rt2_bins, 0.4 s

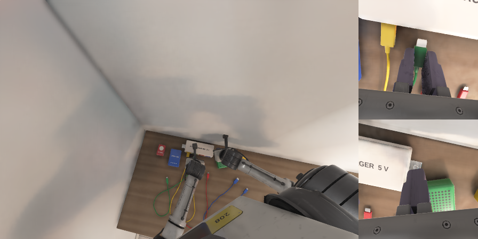R 208 -284 76, 32 -11 -94, -33 -95 0, 0. L 231 -137 35, 24 -20 -95, -65 -76 0, 15. Base. Head -29 69. Camera 209 -27 896, 32 -17 -93, -48 -88 0

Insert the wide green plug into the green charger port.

0 128 128 128 128 128 128 255 129 127 128 128 128 128 255 128 128 128 128 128
